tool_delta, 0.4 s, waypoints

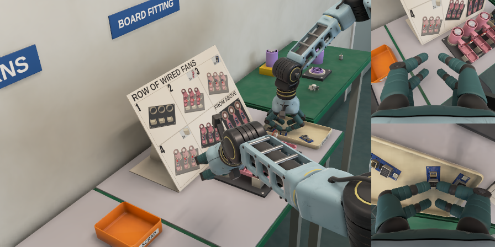R 270 748 1204, 2 100 9, -95 -1 32, 9, tips 19 -12 110, 19 13 110, -19 11 109, -19 -11 109. L 24 588 806, -24 71 66, 94 0 34, 18, tips 19 17 131, 19 -17 131, -19 -17 131, -19 16 131. Base. Camera 752, -4 50 86, 100 8 0

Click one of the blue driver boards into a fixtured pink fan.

R500500500500500500496t500502498i500497498m500495498r500505498 L500500500500500500501t500500500i500499500m500500500r500501500 B500500500
